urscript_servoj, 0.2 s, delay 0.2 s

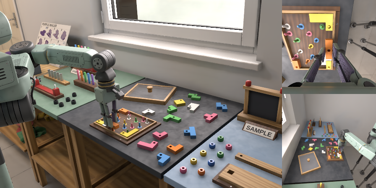R joints -63 100 83 135 78 87 17, 558 -34 55, 0 0 -100, -100 0 0, 20. Torso joints 604. Base. Camera -33 -834 590, 63 66 -40, 70 -71 -8
servoj([-1.1022, 1.7463, 1.4549, 2.3619, 1.3620, 1.5237, 0.3045])
rq_move(212)
set_torso([0.604])
set_base([0.000, 0.000, 0.0000])

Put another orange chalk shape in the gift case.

servoj([-1.0988, 1.7321, 1.4932, 2.3673, 1.3989, 1.5061, 0.3008])
rq_move(224)
